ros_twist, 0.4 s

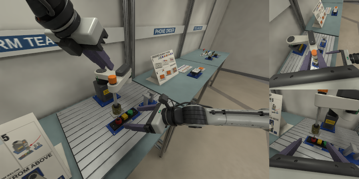R 468 -84 129, 58 62 -53, 73 -68 0, 111. L 518 6 376, 55 -35 -76, -54 -84 0, 23. Base. Camera 157 -19 505, 81 -18 -56, -22 -98 0

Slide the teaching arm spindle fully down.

right_twist: {linear: {x: 0.000, y: 0.000, z: 0.000}, angular: {x: 0.00, y: 0.00, z: 0.00}}
right_gripper: {position: 0.111}
left_twist: {linear: {x: -0.125, y: 0.074, z: 0.057}, angular: {x: -0.02, y: -0.04, z: 0.07}}
left_gripper: {position: 0.061}
cmd_vel: {linear: {x: 0.000, y: 0.000}, angular: {z: 0.000}}
